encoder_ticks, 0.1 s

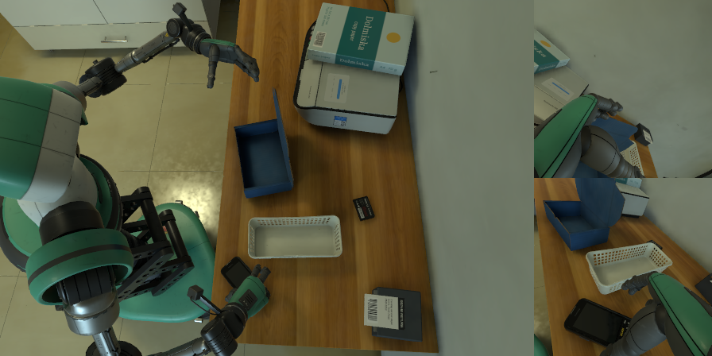R joints -15 30 46 133 78 -92 -8, 338 -342 98, -9 33 -94, 96 27 0, 96, tips 15 -8 124, 24 103 125, 6 103 125, -10 40 66, -21 39 60. L joints 47 44 -17 105 -73 54 -137, 540 95 328, -23 -96 -16, -97 23 0, 96, tips 15 12 123, 21 -106 124, 4 -106 125, -13 -107 122, -28 -104 102. Torso joints 181. Base. Camera 408 -508 1078, 11 38 -92, 89 -44 -8
1882,2386,2573,3562,2931,1001,1961,96,15,-8,124,24,103,125,6,103,125,-10,40,66,-21,39,60,2586,2550,1851,3247,1223,2657,490,96,15,12,123,21,-106,124,4,-106,125,-13,-107,122,-28,-104,102,181,0,0,2048

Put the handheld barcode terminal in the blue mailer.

1877,2380,2569,3563,2925,1007,1956,93,15,-6,124,24,101,125,6,101,125,-10,40,66,-21,39,60,2586,2550,1851,3247,1223,2657,490,96,15,12,123,21,-106,124,4,-106,125,-13,-107,122,-28,-104,102,181,0,0,2048
